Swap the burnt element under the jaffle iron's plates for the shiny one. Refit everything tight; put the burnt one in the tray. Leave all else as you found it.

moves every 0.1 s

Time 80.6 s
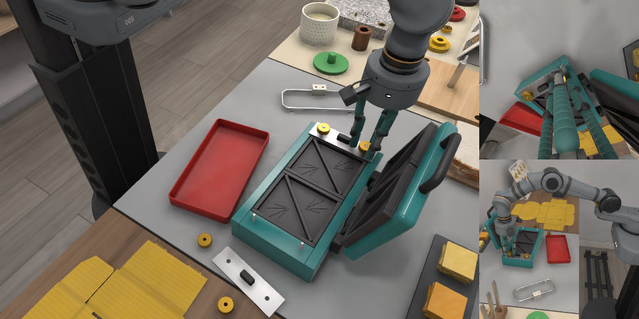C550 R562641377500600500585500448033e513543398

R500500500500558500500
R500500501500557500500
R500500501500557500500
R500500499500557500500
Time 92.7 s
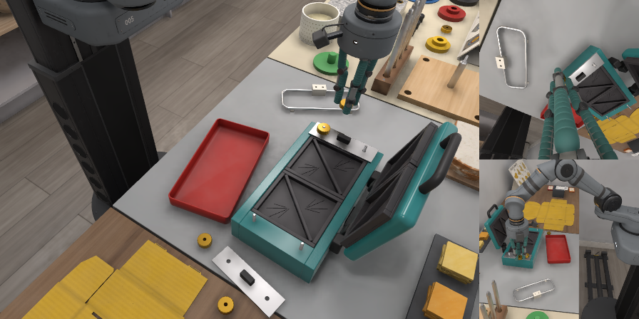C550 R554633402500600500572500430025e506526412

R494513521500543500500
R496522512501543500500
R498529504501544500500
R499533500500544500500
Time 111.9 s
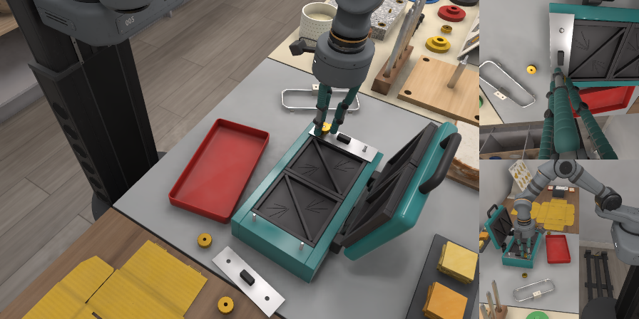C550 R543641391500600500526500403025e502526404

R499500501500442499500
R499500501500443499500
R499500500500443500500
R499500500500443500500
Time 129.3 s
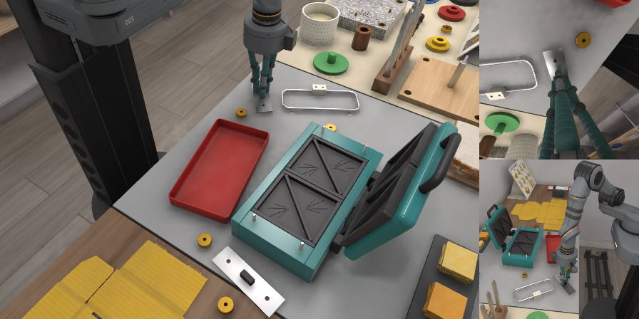C550 R512658441500600500418500443015e493529435

R501501500
hold
R500500500
R500500500500500500518
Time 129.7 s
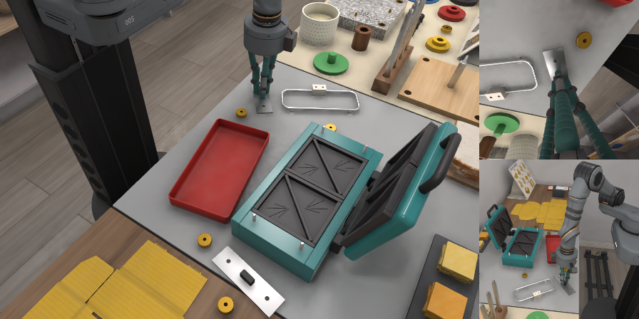C550 R512658441500600500418500443015e493529435

hold
hold
hold
hold
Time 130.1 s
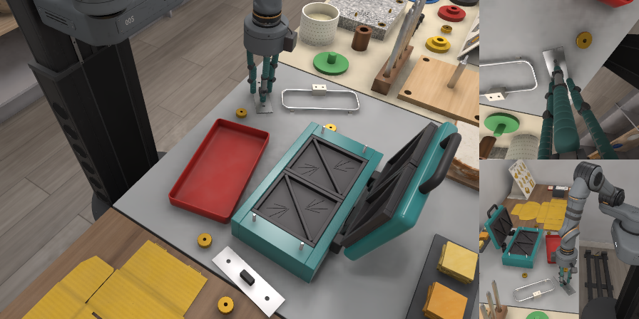C550 R513658441500600500418500443033e493529435

hold
R500498500
R500490500
R500480500500499500500
R500468500500496500500
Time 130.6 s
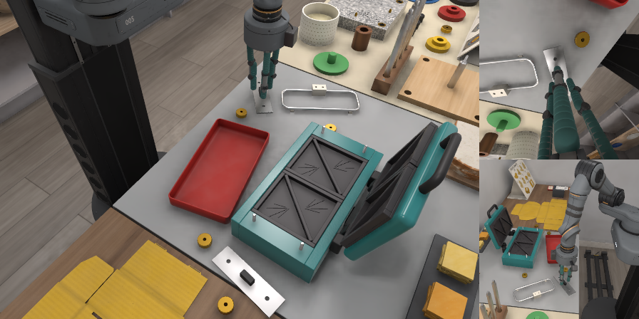C550 R513654441500600500418500443033e491525434

R500458499500492501500
R503456492500490501500
R507461482500489501500
R514477468500489500500
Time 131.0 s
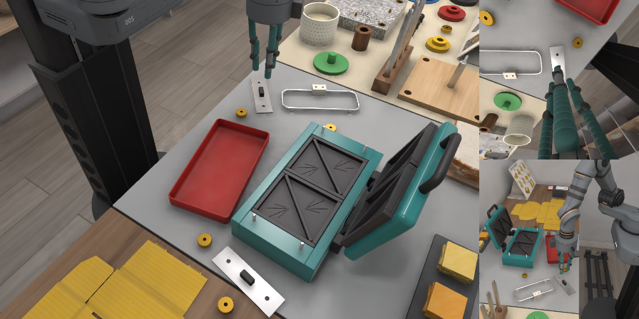C550 R514636437500600500426500432033e482513428

R519493457500490500497
R522500451500491501500
R522501450499491501500
R522500451499490500500
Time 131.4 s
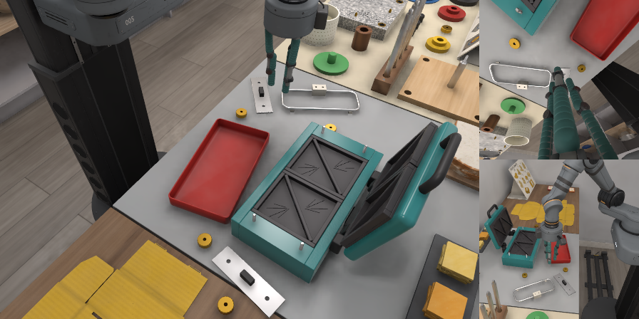C550 R522634417499600501437500423030e485515416

R521500451499490499500
R521500451499490499500
R522500451499490499500
R522500452499490499500
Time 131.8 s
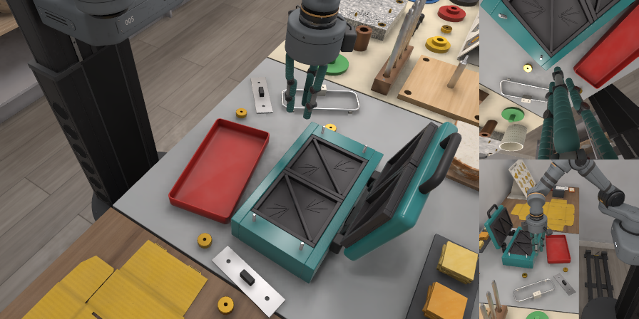C550 R531634396500600500449500414030e490520405

R522501452499490500497
R522501452499490500500
R521503454500491499500
R515510466500492499500
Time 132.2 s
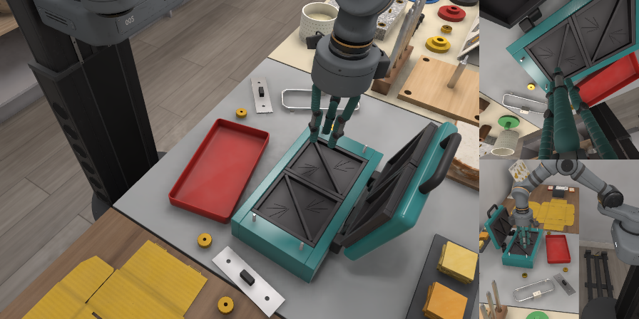C550 R540634375499600501462501407027e495528394

R509517479499493499500
R504513492
R501504498499498499500
R500500500
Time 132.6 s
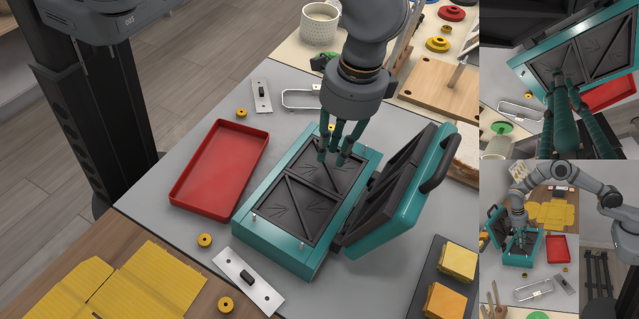C550 R542639369500600500469500405027e498533390

hold
R500502501
R500507501
R500514501500501500500e501511498
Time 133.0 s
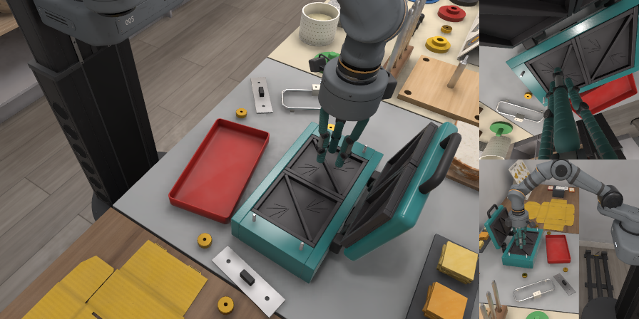C550 R542640369500600500469500405027e498534390

R500517500
R500514500
R501508500
hold
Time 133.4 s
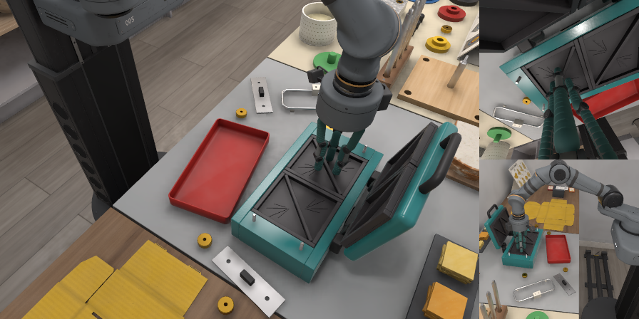C550 R542646369500600500468500405027e499538389

R500500500
R500500500500500500481
R500500500
hold
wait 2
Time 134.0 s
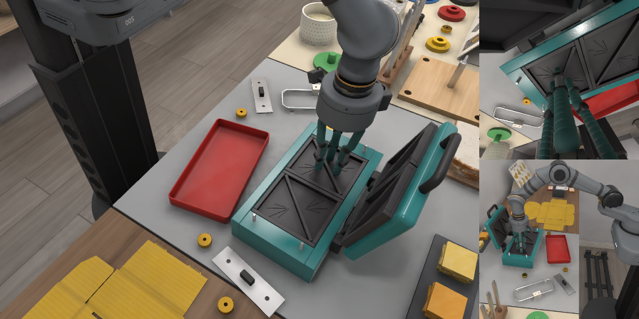C550 R542646369500600500468500405026e499538389

hold
hold
hold
hold
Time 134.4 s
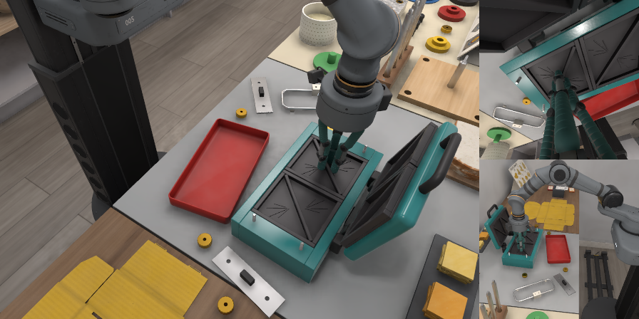C550 R542646369500600500468500405014e499538389

hold
hold
hold
hold
hold
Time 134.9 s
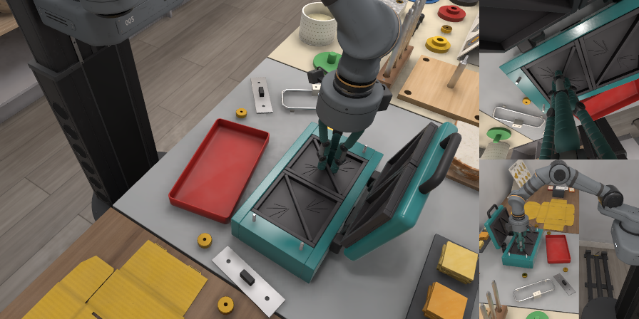C550 R542646369500600500468500405013e499538389

R500490500
R501480501
R504469504
R510466509
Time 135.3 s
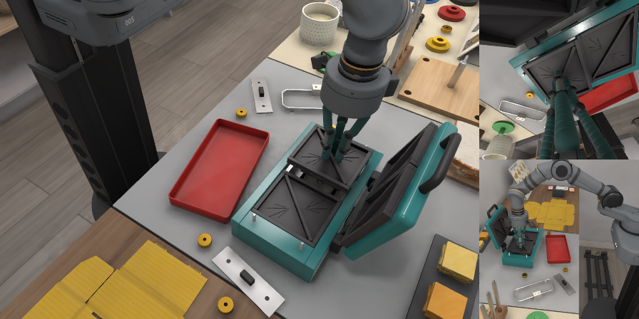C550 R544637370500600500468500405013e498534391

R524475520
R537490531
R543500537
R543501536
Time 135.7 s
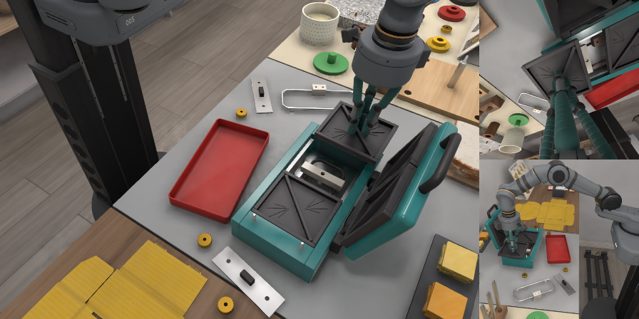C550 R559633383499600501468500405013e506536399

R541499535
R540501534
R534512528
R525525520
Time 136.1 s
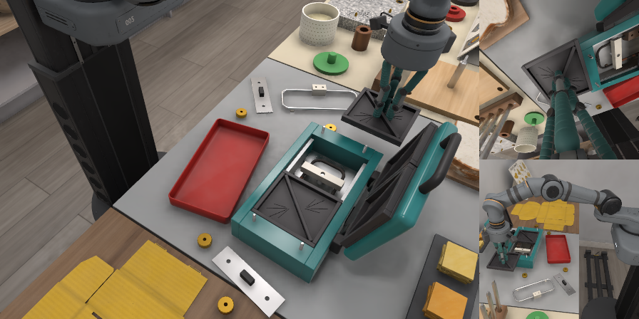C550 R575636397499600500468500405013e520546410

R513536510
R504541502
R500539498
R500533498
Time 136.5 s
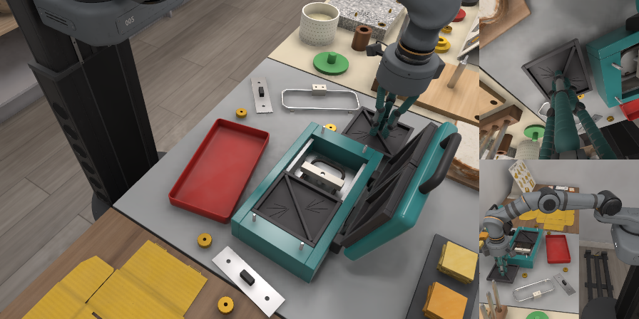C550 R577653398500600500468500405013e524558412

R500523499
R499514500
R499505500
hold
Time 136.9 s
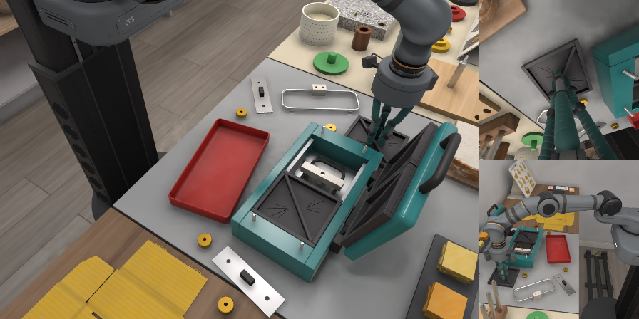C550 R577659398500600500468500405013e524563412

hold
R500500500500500500517
hold
hold
hold
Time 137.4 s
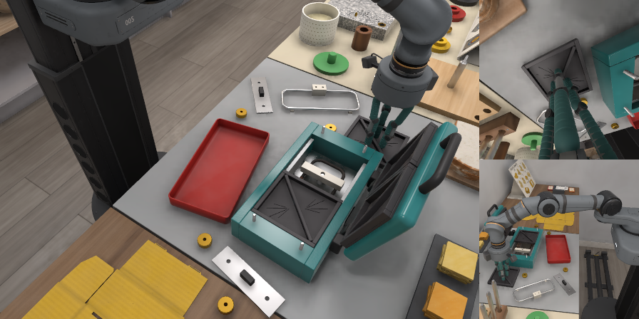C550 R577659398500600500468500405026e524563412

hold
hold
R500495500
R500486500
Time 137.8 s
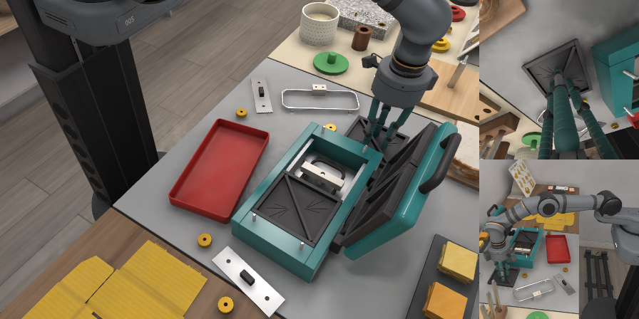C550 R577658398500600500468500405030e524563412

R500474500e496484499
R499463499e495477499
R497456497e493472498
R493454494e490470496
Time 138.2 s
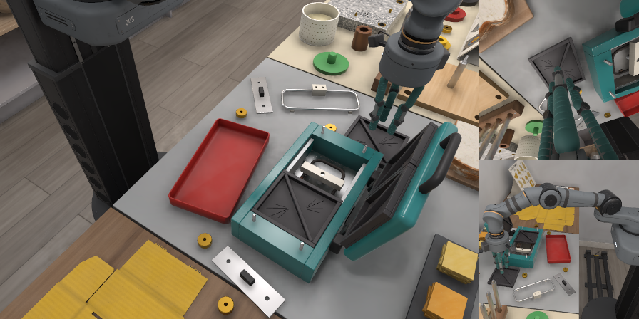C550 R577643397501600500468500405030e522553411

R484465484
R473483472
R465496463
R463501462
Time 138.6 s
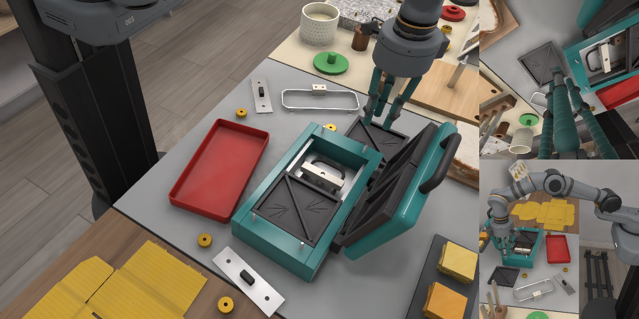C550 R566634387500600500468500405031e513541404

R463501463
R464500463
R464500462500500501497
R464500462
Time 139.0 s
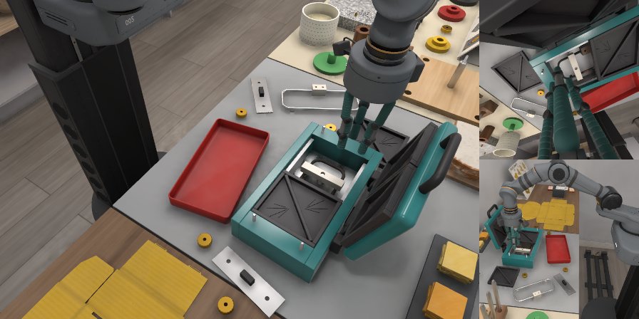C550 R550634371500600500468500405030e502535393

R464500463
R464499462
R464500462
R464501462500500500500
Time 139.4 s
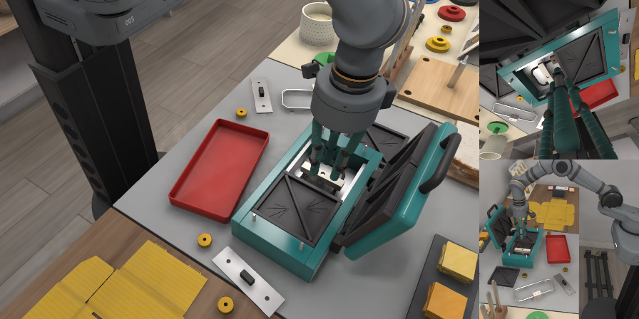C550 R534634355500600500468500405028e491532383

R470507469
R480515480
R490516490
R497509496
